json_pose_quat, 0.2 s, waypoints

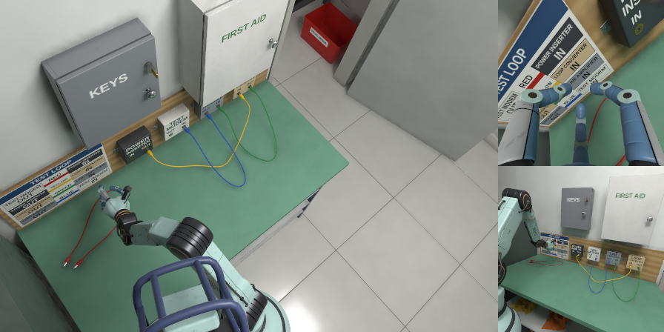R 622 155 188, 92 -2 -38, -37 -28 -89, 33, tips 0 -24 146, 22 12 146, -21 12 147. Base. Camera -73 259 1677, 28 -37 -89, -61 -78 13
{"arm": {"position": [0.622, 0.155, 0.188], "rotation": [0.326, -0.660, 0.505, -0.450], "gripper": 0.033, "thumb": [0.000, -0.024, 0.146], "index": [0.022, 0.012, 0.146], "middle": [-0.021, 0.012, 0.147]}, "base": [0.000, 0.000, 0.000]}

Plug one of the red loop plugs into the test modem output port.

{"arm": {"position": [0.621, 0.154, 0.188], "rotation": [0.327, -0.660, 0.505, -0.450], "index": [0.022, 0.013, 0.146], "middle": [-0.022, 0.013, 0.147]}, "base": [0.001, 0.029, 0.000]}
